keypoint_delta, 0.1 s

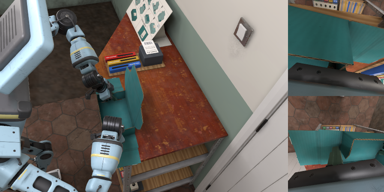R -54 1075 564, 3 97 23, -55 -18 82, 0. L -76 1101 819, 49 86 13, -23 -2 97, 2. Base. Camera 1120, 6 79 61, 100 -8 0

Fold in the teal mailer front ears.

R476500471541492501542495503 L498514499501498505499499514 B500500500
